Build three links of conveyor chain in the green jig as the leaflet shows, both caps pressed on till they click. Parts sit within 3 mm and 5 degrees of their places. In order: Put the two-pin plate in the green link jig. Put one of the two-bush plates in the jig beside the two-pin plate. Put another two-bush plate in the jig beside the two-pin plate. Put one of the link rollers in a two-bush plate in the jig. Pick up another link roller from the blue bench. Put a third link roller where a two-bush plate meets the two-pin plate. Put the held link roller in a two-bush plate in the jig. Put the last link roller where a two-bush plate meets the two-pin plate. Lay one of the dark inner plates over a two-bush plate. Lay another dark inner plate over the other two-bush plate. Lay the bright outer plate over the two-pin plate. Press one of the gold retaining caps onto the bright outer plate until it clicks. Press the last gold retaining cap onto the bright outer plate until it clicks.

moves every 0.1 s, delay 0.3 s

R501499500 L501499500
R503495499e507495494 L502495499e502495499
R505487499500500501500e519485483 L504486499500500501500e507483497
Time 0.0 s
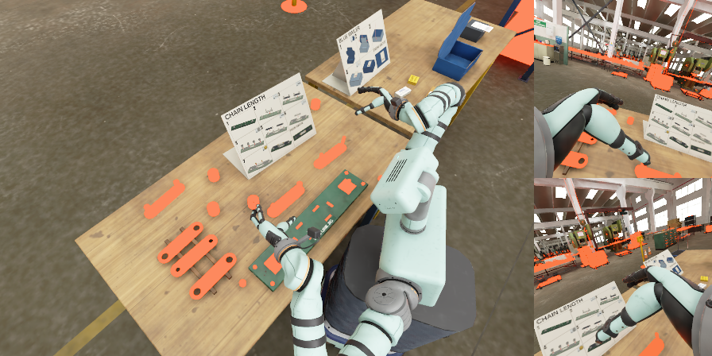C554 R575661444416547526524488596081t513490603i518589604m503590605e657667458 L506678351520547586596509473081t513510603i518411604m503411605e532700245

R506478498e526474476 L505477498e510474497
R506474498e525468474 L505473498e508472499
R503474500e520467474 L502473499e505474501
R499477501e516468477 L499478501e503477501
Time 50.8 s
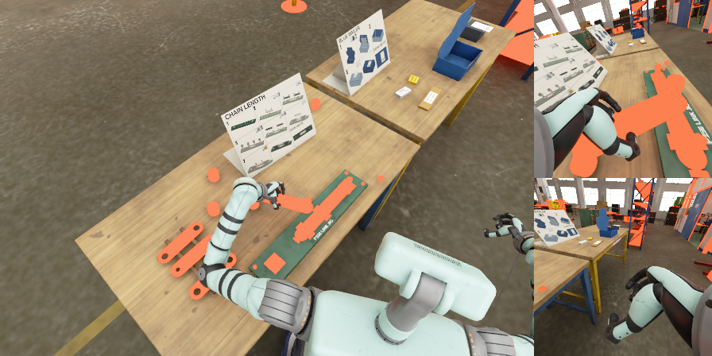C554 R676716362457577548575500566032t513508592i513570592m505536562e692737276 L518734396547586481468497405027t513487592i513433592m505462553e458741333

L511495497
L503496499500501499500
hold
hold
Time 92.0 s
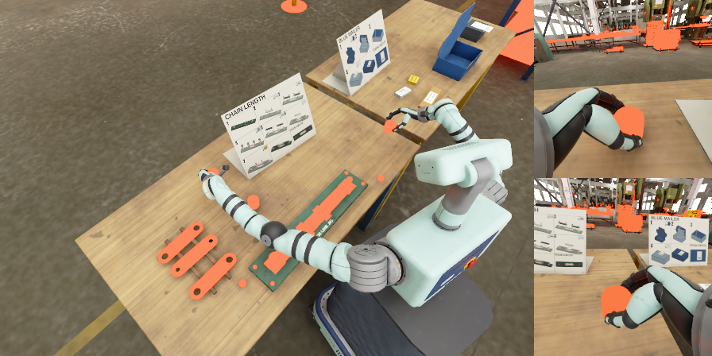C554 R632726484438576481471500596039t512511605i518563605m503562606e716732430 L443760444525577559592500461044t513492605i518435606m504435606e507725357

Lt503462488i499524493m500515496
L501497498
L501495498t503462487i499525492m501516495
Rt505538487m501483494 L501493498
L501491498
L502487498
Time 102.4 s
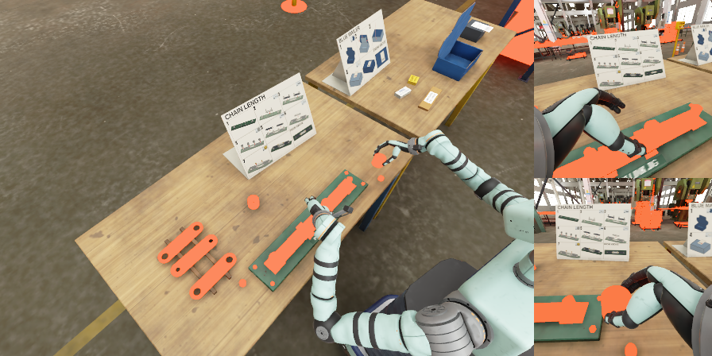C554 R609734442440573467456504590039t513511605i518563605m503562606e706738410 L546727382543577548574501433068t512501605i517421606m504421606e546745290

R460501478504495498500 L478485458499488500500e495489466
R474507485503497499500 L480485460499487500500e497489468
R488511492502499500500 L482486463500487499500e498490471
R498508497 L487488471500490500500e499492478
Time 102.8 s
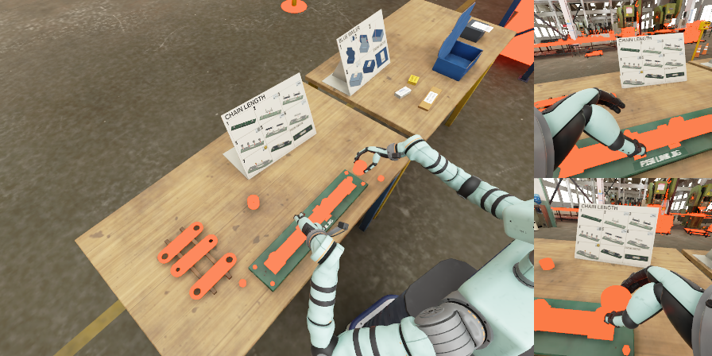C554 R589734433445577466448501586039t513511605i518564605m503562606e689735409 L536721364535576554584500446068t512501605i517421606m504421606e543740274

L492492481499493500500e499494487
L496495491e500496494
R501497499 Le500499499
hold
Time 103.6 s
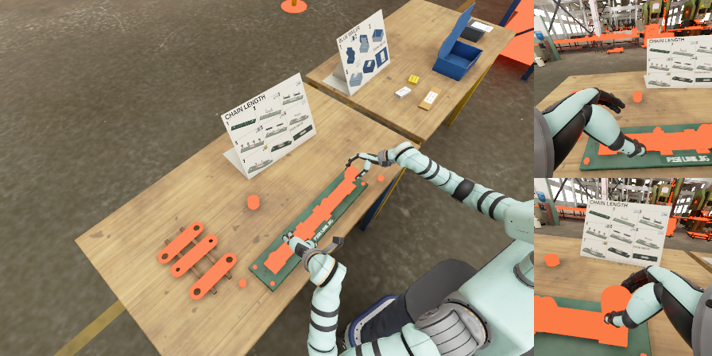C554 R585738431446577467448500585039t513511605i518563605m503562606e686737408 L528717351526576559592499460068t512501605i517421606m504421606e542736263

hold
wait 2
R503498500500499500500
R503499500
R503501500500500501500
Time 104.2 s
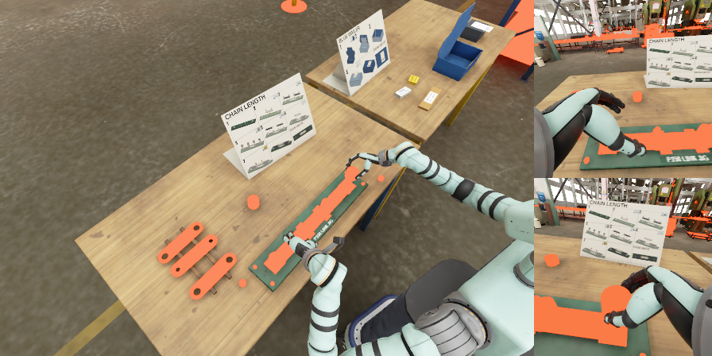C554 R585738431446577467448500585039t513511605i518563605m503562606e687737408 L529717351526576559592499460068t512501605i517421606m504421606e542736263

R502502500
R502503499
R502504499
R502504499
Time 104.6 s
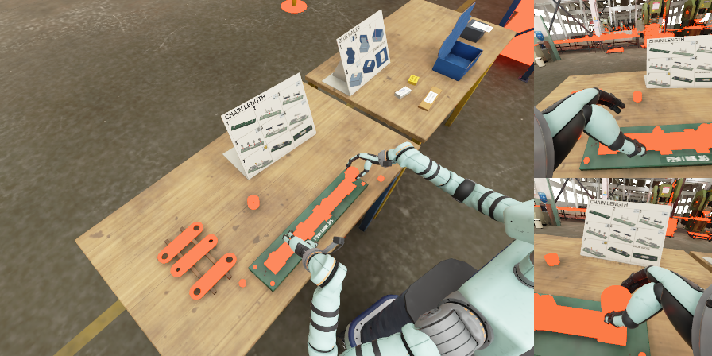C554 R586739431446577467447499585039t513511605i518563605m503562606e687737408 L529717351526576559592499460068t512501605i517421606m504421606e542736263

R502505499
R502507500
R502509500
R502509499
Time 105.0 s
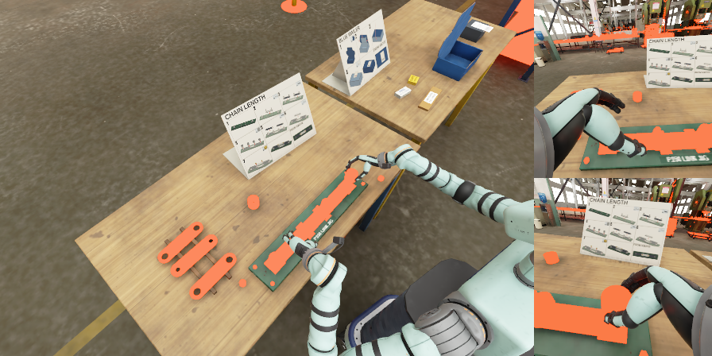C554 R586742431446577467447499585039t513511605i518564605m503562606e688739406 L528717351526576559592499460068t512501605i517421606m504421606e542736263

R502509499
R503510500
R503510500
R502508500
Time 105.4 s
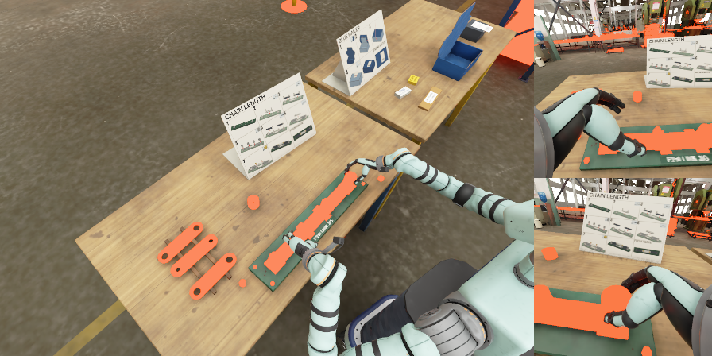C554 R586747431446577467447499585039t513511605i518564605m503562606e688741405 L528717351526576559592499460068t512501605i517421606m504421606e542736263

R502506500
R502503500
hold
hold
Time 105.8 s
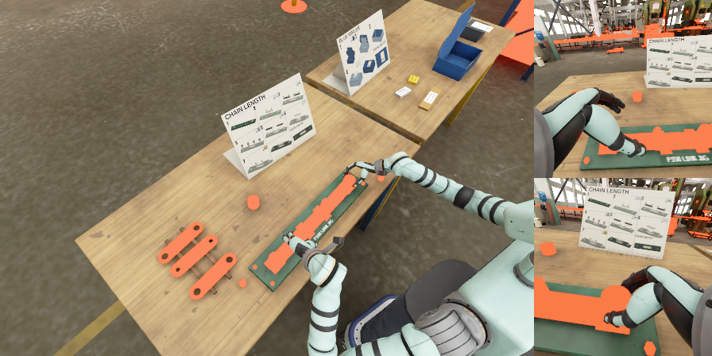C554 R586752431446577467447499585039t513511605i518564605m503562606e689743404 L528717351526576559592499460068t512501605i517421606m504421606e542736263

Rt502529493i499482496m501487496 L496501506
R502497500t501510499i499494499m500495499 L488504514
R502488500t500499500i500501500m500501500 L480508521
R502477500t500499500 L474511527501499501500e501511531
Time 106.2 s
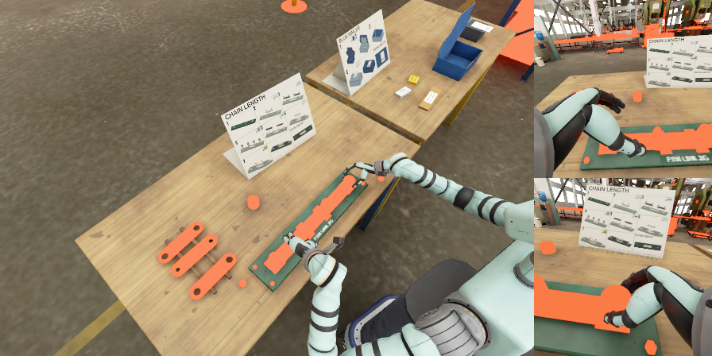C554 R586753431445577467447499585039t514511605i518564605m504562606e689744403 L527717352526576559592499460068t512501605i517421606m504421606e542737264

R502465499t500499500i501502500m500502500 L470512531e502511537
R504462499t500498500i500503500m500502500 L468513533e501506537
R514467501499503500500t500496500i500506500m500506500 L468514534e501502536
R527474503499507500500t500493499i500511500m500510499 L467514534e501499536
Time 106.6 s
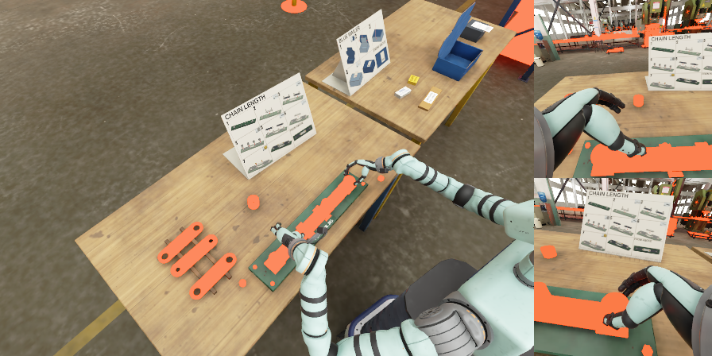C554 R586746431445577467447499585043t513509605i518565605m504564606e689742405 L518722362526576559592499460068t512501605i517421606m504421606e542739272

R540481504500511500500t500491499i500513500m500513499 L468514534e500496536
R549487505500513500500t500493500i500508500 L468514534
R554489506499514500500t499497500m500505500 L468513534
R555488507499513500500 L468514533
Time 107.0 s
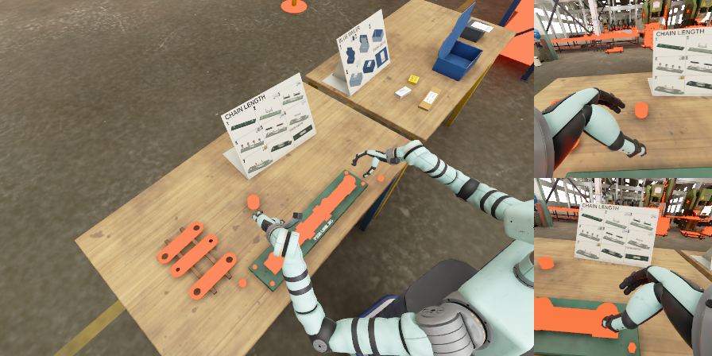C554 R594733432443577471454499589056t513504604i518574605m504572605e692737409 L503728377527576559592499460068t512501605i517421606m504421606e542740287

R554489507500512500500 L471517529
R554489506500511499500 L475519525
R554488506499511499500e540495495 L484519516
R555488507499510500500 L493516507
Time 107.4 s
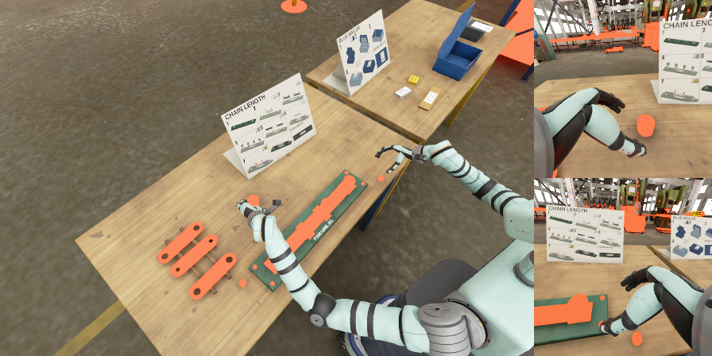C554 R619728436437576485475499597067t513499604i518579605m503579605e714738409 L487737393527576559592499460068t512501605i517421606m504421606e541732306

R554489506500509500500 L498509501
R554489506500508499500 L500502499
R554488507499507499500e539491485
R553489507499507500500e536494482
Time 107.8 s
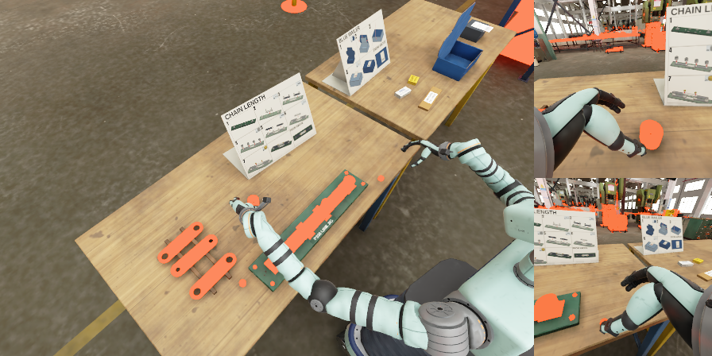C554 R643723439435576495491499600067t512499604i518579605m503579605e733735406 L482744398526576559592500460068t512501605i517421606m504421606e542730311

R550490507500506500500e532495480
R546490506500505499500e526496481
R538491504e519498485
R527494503500502499500
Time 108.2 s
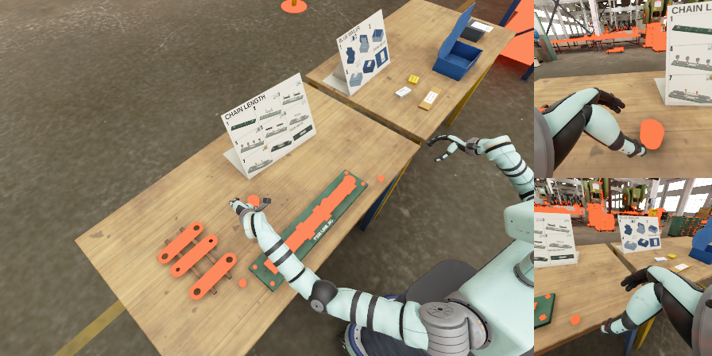C554 R663719442435576500500500600067t512499604i518579605m503579605e746732400 L482744398525576559592500461068t512501605i517421606m504421606e542730311

R514497502
R504498500500501500500
R501499499
hold
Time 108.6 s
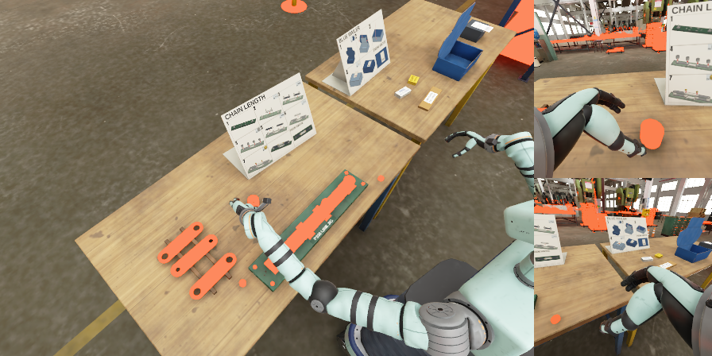C554 R678716444436576503504500600067t512499604i518579605m503579605e755731393 L482744398525576560592500461068t512501605i517421606m504421606e542730311

hold
hold
R500499499
R499499499 L500498499
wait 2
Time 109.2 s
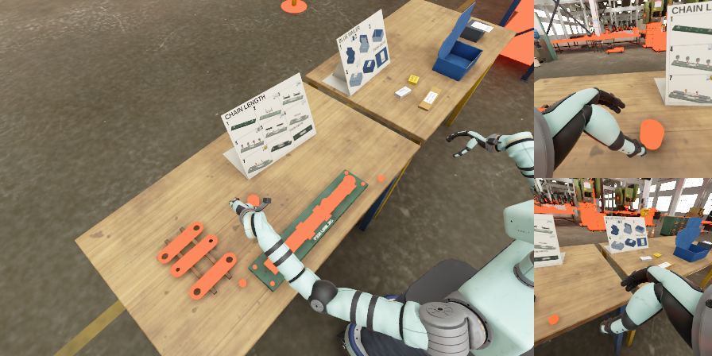C554 R678716444436576503505500600067t512499604i518579605m503579605e756731392 L482744398525576560592500461068t512501605i517421606m504421606e542730311

hold
L502506503
L505514509
L507520515
L509523518499500500500
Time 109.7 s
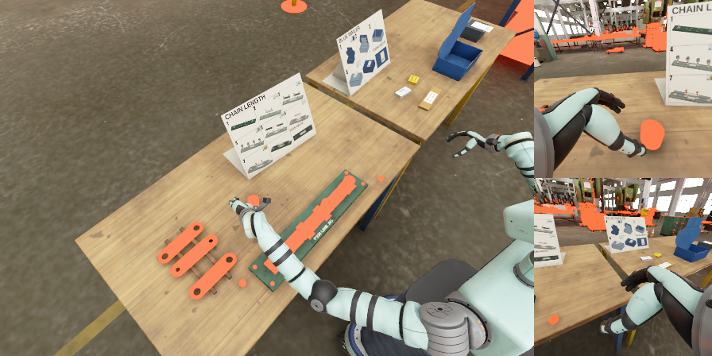C554 R678716444436576503505500600067t512499604i518579605m503579605e756731392 L482744398525576560592500461068t512501605i517421606m504421606e542730311

L508520516
L507516513
L505512509
R500498498 L504508506
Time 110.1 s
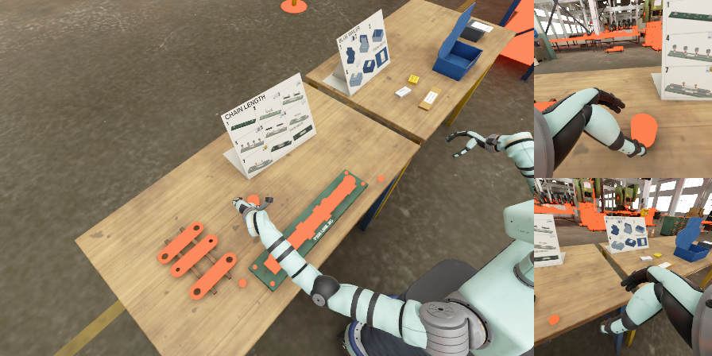C554 R678716444436576503505500600067t512499604i518579605m503579605e756731392 L485754406526577559592499461068t512501605i517421606m504421606e546731317

L503504502
hold
hold
hold
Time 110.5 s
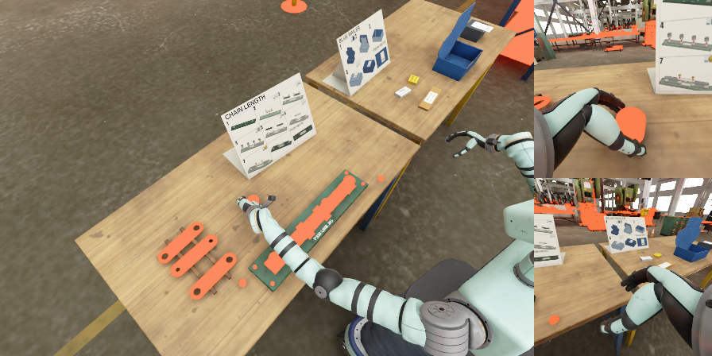C554 R678716444436576503505500600067t512499604i518579605m503579605e756731392 L487760410526577559592500461068t512501605i517421606m504421606e547730320

Lt500496500i500504500m500504500
hold
Li500504500m500504500
Lt500497500i500504500m500505500
Lt500497500i500504500
Lt500497500i500504500m500505500
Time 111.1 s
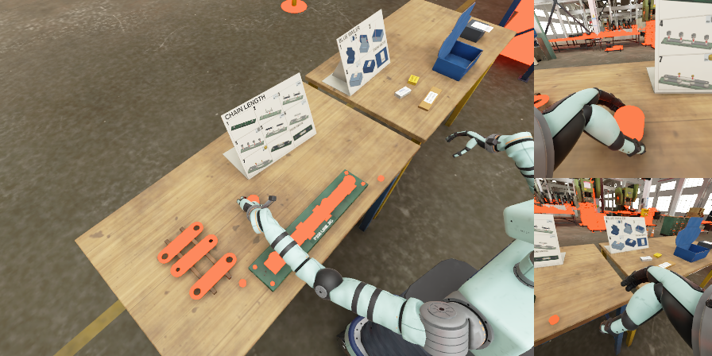C554 R678716444436576503505500600067t512499604i518579605m503579605e756731392 L487760410525577559592500461061t512498605i517424606m504424606e547730320

Lt500497500i500504500m500505500
Lt500497500i500504500m500505500
Lt500497500i500504500m500506500
Lt500496500i500504500m500506500
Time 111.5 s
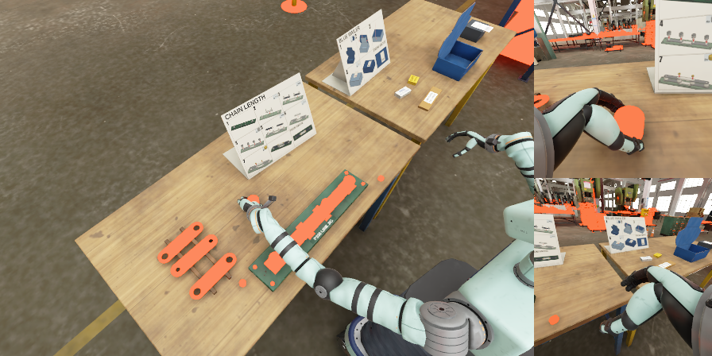C554 R678716444436576503505500600067t512499604i518579605m503579605e756731392 L487760410525577559592500461053t512494605i517429606m504429606e547730320

Li500505500m500506500
Lt500496500i500505500m500500499
Lt501500500i500501500m500502499
Lt501486498i500508498m500506498
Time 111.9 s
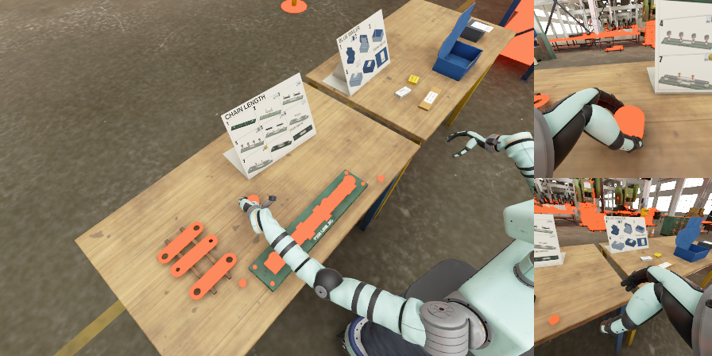C554 R678716444436576503505500600067t512499604i518579605m503579605e756731392 L487760410525577559592500461044t512491605i517433606m504435606e547730320

Lt502472494i500517496m500511497
Lt503462488i500524493m500514496
L501497499
L500496499t504462487i499525492m500516495
L500493499
L501490499
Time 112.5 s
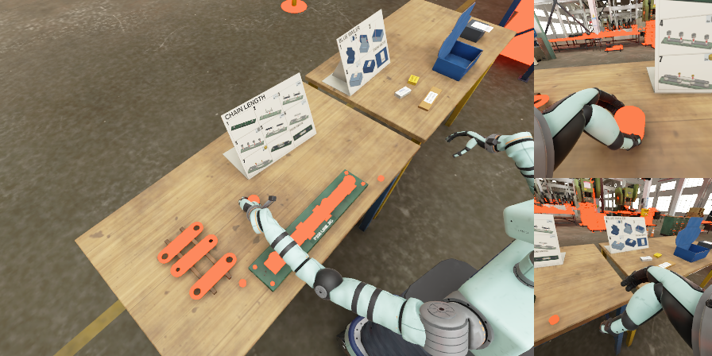C554 R678716444436576503505500600067t512499604i518579605m503579605e756731392 L487760410525577559592500461039t512488604i518436605m503437605e547730320

L501487498
L501485498
L501482498
L501482498
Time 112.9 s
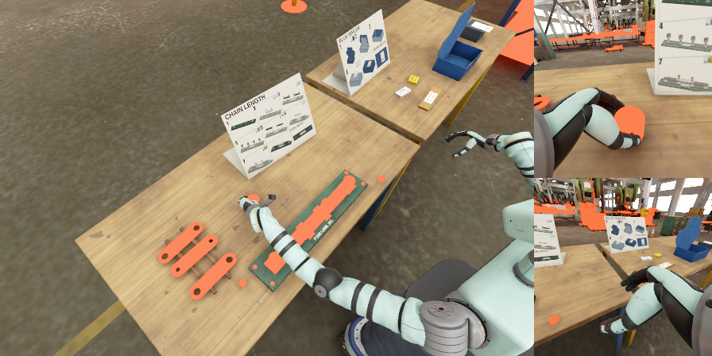C554 R677716444436576503505500600067t512499604i518579605m503579605e756731392 L487758410525577559592500461038t512488605i518437605m503437605e547730320

L501485498
hold
hold
hold
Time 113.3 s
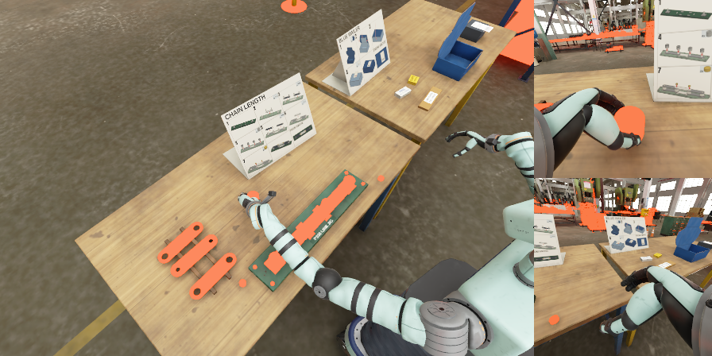C554 R677716444436576503505500600067t512499604i518579605m503579605e756731392 L487752410525577559592500461038t512488605i518437605m503437605e546729320

L506490493502500500500
L512481487503500499500
L518473479503501498500
L525467473503501498500
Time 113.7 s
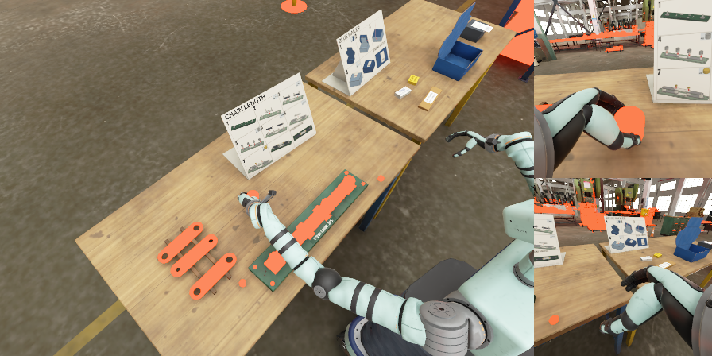C554 R677716444436576503505500600067t512499604i518579605m503579605e756731392 L487751410525577559592500461038t512488605i518437605m503437605e546729320

L531467470503501498500
L535470470502502498500
L539475470500503499500
L542481469499504500500
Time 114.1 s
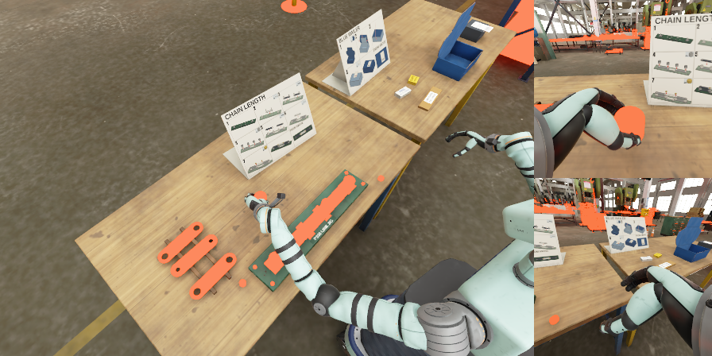C554 R677716444436576503505500600067t512499604i518579605m503579605e756731392 L496739400527573563592500461038t512488605i518437605m503438605e546737310

L544486469498504501500
L545489470497504501500
L543495471497504501500
L539501474497504501500e506508479
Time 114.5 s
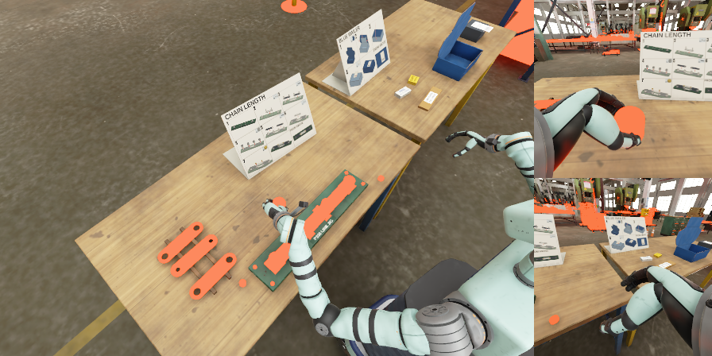C554 R677716444436576503505500600067t512499604i518579605m503579605e756731392 L516730386529574561590501457038t512488605i518437605m503438605e547745295

L526508482497503500500e508510486
L513513491498502500500e508509491
L505509496
L502501498
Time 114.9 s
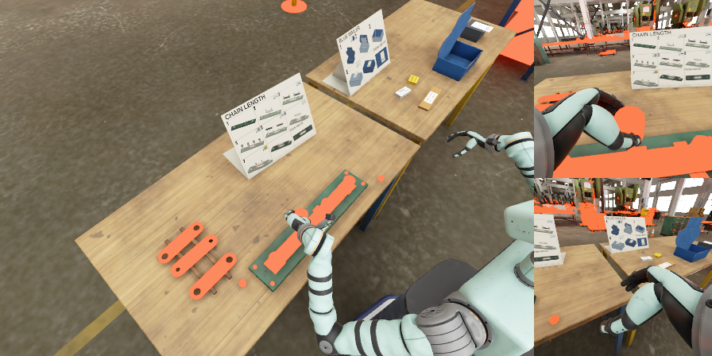C554 R678716444435576503505500600067t512499604i518579605m503579605e756731392 L531730376529576558589501454038t512488605i518437605m503438605e548748287

hold
hold
L500498498
L500499498499500500500
L500501498
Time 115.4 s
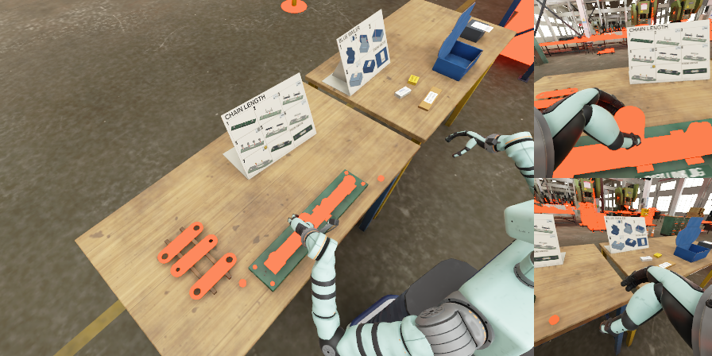C554 R677716444436576503505500600067t512499604i518579605m503579605e755731392 L533734375530577556588500453038t512488605i518437605m503438605e550750284

L500503498
L500504499
L500503499
L501503499
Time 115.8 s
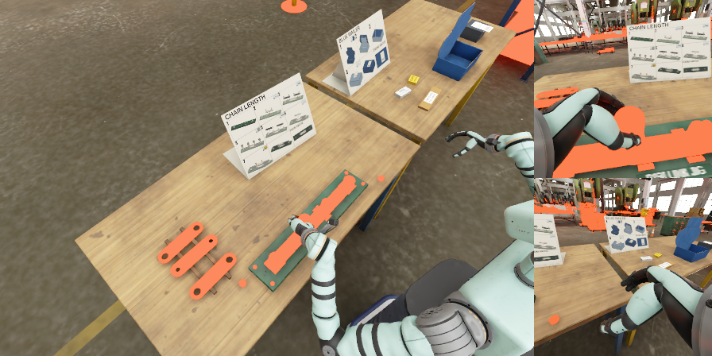C554 R677716444436576503505500600067t512499604i518579605m503579605e755731392 L533736374530578555588500453038t512488605i518437605m503438605e551751283

L501504498
L500504498
L500504499
L501504499
